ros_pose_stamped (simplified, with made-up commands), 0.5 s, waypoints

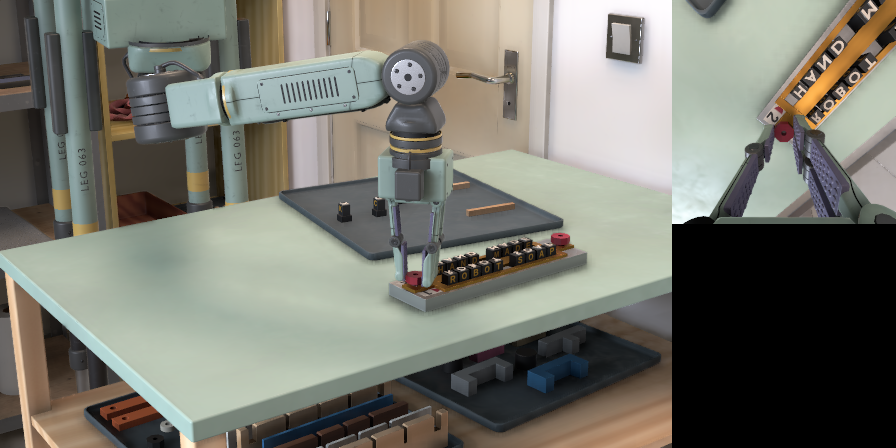R 832 140 49, 0 0 -100, 64 77 0, 23. Base. Camera 2009 -460 534, -88 37 -31, 39 92 -2
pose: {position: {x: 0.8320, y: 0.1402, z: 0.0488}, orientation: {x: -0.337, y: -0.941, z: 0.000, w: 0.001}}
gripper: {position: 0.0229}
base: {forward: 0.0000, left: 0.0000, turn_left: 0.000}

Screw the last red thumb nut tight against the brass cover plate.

pose: {position: {x: 0.8321, y: 0.1403, z: 0.0489}, orientation: {x: -0.781, y: -0.624, z: -0.001, w: 0.001}}
gripper: {position: 0.0120}
base: {forward: 0.0000, left: 0.0001, turn_left: 0.000}
